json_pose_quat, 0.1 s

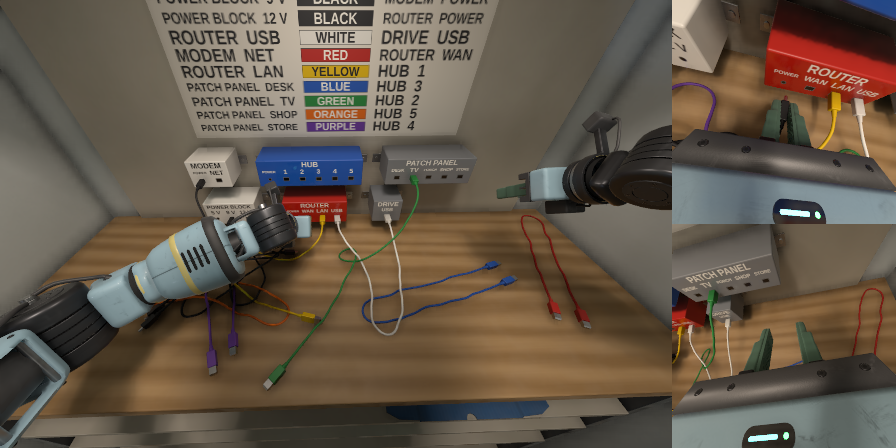R 588 -351 222, 76 8 -64, 10 -100 -1, 34. L 667 110 66, 77 -1 -64, 1 -100 3, 11. Base. Head 0 40. Camera 186 0 480, 76 0 -64, 0 -100 0
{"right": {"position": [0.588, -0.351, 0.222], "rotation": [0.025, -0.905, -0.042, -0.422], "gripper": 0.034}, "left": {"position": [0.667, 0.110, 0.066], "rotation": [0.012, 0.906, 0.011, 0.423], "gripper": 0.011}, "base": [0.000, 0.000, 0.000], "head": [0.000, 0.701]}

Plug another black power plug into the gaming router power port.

{"left": {"position": [0.671, 0.113, 0.066], "rotation": [0.012, 0.906, 0.011, 0.424], "gripper": 0.000}}
